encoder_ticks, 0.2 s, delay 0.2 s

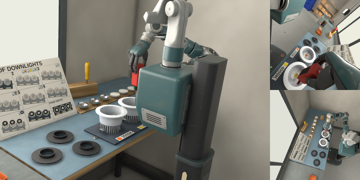R joints 88 83 -59 121 129 -86 -43, 350 -227 260, 4 -1 -100, 5 100 -1, 35, tips 23 18 124, 23 69 126, 5 68 126, -10 43 56, -22 42 50. Torso joints 639. Base. Camera -474 968 664, 54 -78 -33, -80 -59 9
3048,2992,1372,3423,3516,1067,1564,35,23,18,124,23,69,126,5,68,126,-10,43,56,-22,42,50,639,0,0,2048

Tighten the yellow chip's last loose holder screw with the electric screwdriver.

3068,2983,1387,3461,3487,1104,1681,21,17,50,114,21,52,121,5,54,120,-10,43,56,-21,41,51,639,0,0,2048
